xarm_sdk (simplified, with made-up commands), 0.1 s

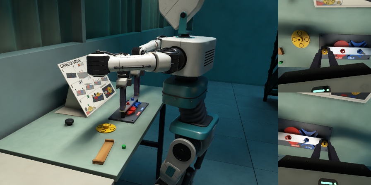R 364 -24 77, 0 0 -100, 25 -97 0, 25. L 306 212 76, 0 0 -100, 41 -91 0, 25. Base. Camera -357 1173 541, 48 -82 -31, -86 -52 3
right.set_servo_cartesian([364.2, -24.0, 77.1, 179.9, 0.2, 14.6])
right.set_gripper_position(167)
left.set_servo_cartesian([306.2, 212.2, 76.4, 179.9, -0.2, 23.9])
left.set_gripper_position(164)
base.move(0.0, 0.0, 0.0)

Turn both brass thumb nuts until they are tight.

right.set_servo_cartesian([364.1, -24.0, 77.1, 179.9, -0.3, -14.4])
right.set_gripper_position(2)
left.set_servo_cartesian([306.1, 212.3, 76.5, 179.9, -0.2, -5.1])
left.set_gripper_position(0)
